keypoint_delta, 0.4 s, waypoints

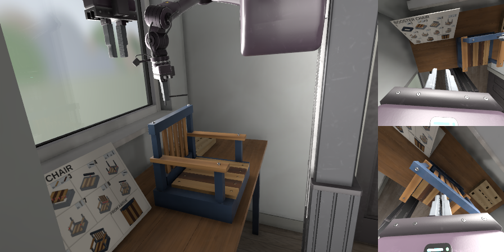R -98 133 855, 6 100 2, -35 0 94, 4. L -172 -29 575, 0 100 0, 62 0 79, 20. Base. Camera 546, -2 29 96, 100 7 0

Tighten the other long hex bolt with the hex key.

R566497648503500508500500497 L500500499 B500500500
